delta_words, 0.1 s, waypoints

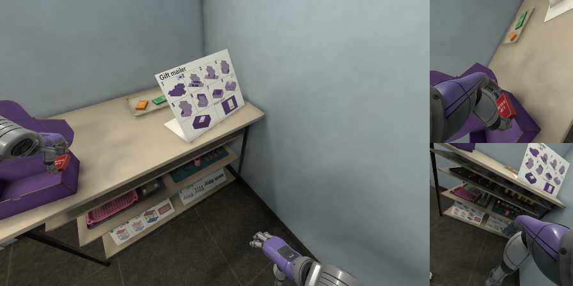R 149 608 94, -13 99 -6, -42 0 91, 96, tips 15 -12 123, 21 105 124, 4 106 126, -13 107 122. L -490 418 326, -31 95 -8, 26 0 -97, 54, tips 15 -14 124, 21 -83 125, 4 -83 126, -12 -77 121. Base. Camera 1358, 0 72 70, 100 0 0

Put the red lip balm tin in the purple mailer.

R right 0 tipaway 0t500500500i500500500m500500500r500500500 L left 49 down 7 near 6 ccw 10 close 14t501477496i500515499m500509499r500500500 B501500500
